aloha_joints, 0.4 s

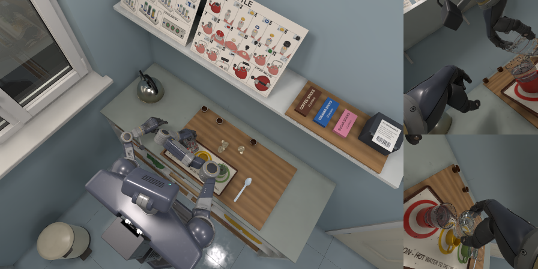R joints -31 80 -78 59 27 -113 65, 465 141 980, 8 -49 -87, 100 4 7, 60, tips 15 10 125, 24 85 125, 6 84 125, -10 43 56, -22 42 51. L joints 87 6 -36 107 79 -74 -64, 456 343 952, 66 -24 -71, -66 24 -71, 32, tips 15 -14 125, 15 -79 126, 6 -44 74, -10 -40 66, -22 -39 60. Torso joints 568. Base. Camera -5 -210 2347, 37 22 -91, 60 -80 5
[1.519, 0.113, -0.631, 1.867, 1.371, -1.299, -1.125, 0.34, 0.015, -0.014, 0.125, 0.015, -0.079, 0.126, 0.006, -0.044, 0.074, -0.010, -0.040, 0.066, -0.022, -0.039, 0.060, -0.536, 1.388, -1.357, 1.034, 0.476, -1.979, 1.126, 0.62, 0.015, 0.010, 0.125, 0.024, 0.085, 0.125, 0.006, 0.084, 0.125, -0.010, 0.043, 0.056, -0.022, 0.042, 0.051, 0.568, 0.000, 0.000, 0.000]

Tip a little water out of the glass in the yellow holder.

[1.519, 0.112, -0.631, 1.867, 1.370, -1.299, -1.125, 0.33, 0.015, -0.014, 0.125, 0.015, -0.080, 0.126, 0.006, -0.044, 0.073, -0.010, -0.041, 0.065, -0.021, -0.039, 0.060, -0.495, 1.377, -1.340, 1.101, 0.472, -1.979, 1.156, 0.47, 0.017, 0.046, 0.117, 0.023, 0.068, 0.123, 0.006, 0.065, 0.121, -0.011, 0.043, 0.055, -0.022, 0.042, 0.051, 0.568, 0.000, 0.000, 0.000]
